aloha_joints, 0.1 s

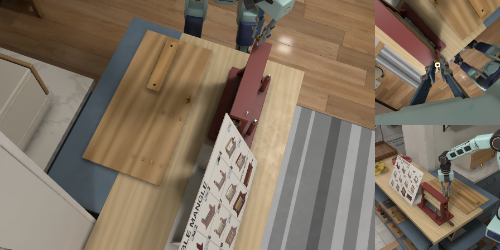R joints -13 13 -3 110 1 57 -125, 450 77 250, 0 0 -100, -71 -71 0, 15. Torso joints 436. Base. Camera 1169 -136 1108, -42 2 -91, -8 100 5
[-0.223, 0.233, -0.048, 1.917, 0.013, 0.994, -2.189, 0.11, 0.436, 0.000, 0.000, 0.000]

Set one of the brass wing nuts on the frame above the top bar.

[-0.224, 0.249, -0.048, 1.914, 0.009, 0.983, -2.185, 0.05, 0.436, 0.000, 0.000, 0.000]
